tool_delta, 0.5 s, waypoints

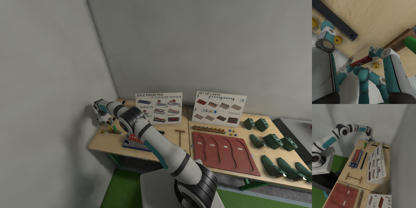R -446 768 557, -19 98 8, -38 0 -92, 81, tips 0 -108 138, 34 -10 148, -9 -13 117, 13 -18 90, -34 -11 148. Base. Camera 1634, 0 69 72, 100 0 0

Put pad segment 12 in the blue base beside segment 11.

R600474429506503530501t500501500i484501494m499498496r499501504l516501495 B500500500
